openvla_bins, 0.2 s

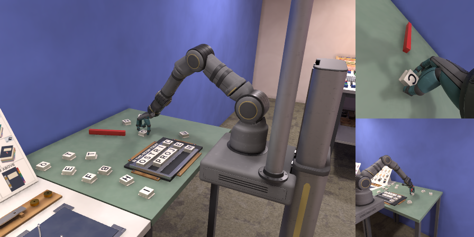R -168 64 1425, -3 93 36, -85 -21 48, 25, tips 13 14 105, 13 65 106, 6 37 62. Base. Camera 587, 3 -93 -35

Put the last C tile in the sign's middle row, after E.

128 128 128 128 128 128 59 128 130 128 128 126 128 128 128 128 128 128 128
